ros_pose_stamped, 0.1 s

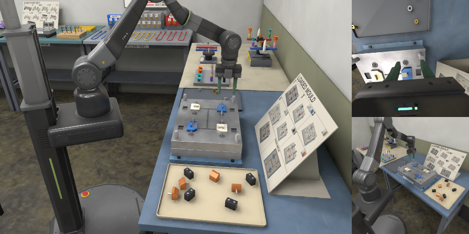R 647 -116 146, -1 0 -100, 92 -40 0, 53. Base. Camera 104 -1207 687, 23 84 -49, 96 -28 -2
pose: {position: {x: 0.6469, y: -0.1159, z: 0.1455}, orientation: {x: -0.836, y: -0.549, z: 0.003, w: 0.001}}
gripper: {position: 0.0530}
base: {forward: 0.0000, left: 0.0000, turn_left: 0.000}

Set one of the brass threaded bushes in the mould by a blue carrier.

pose: {position: {x: 0.6780, y: -0.0772, z: 0.1305}, orientation: {x: -0.836, y: -0.549, z: 0.002, w: 0.002}}
gripper: {position: 0.0288}
base: {forward: -0.0001, left: 0.0002, turn_left: 0.000}
